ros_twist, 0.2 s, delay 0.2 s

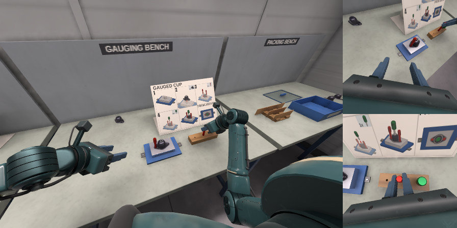R 488 -353 933, 60 16 -78, 25 -97 0, 14. L 415 79 1016, 52 -50 -70, -70 -72 -1, 56. Base. Camera 112 -28 1374, 76 -26 -60, -32 -95 0

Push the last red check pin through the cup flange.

right_twist: {linear: {x: -0.002, y: 0.067, z: 0.138}, angular: {x: 0.00, y: 0.00, z: 0.13}}
right_gripper: {position: 0.000}
left_twist: {linear: {x: 0.000, y: 0.000, z: 0.000}, angular: {x: 0.00, y: 0.00, z: 0.00}}
left_gripper: {position: 0.056}
cmd_vel: {linear: {x: 0.000, y: 0.000}, angular: {z: 0.00}}
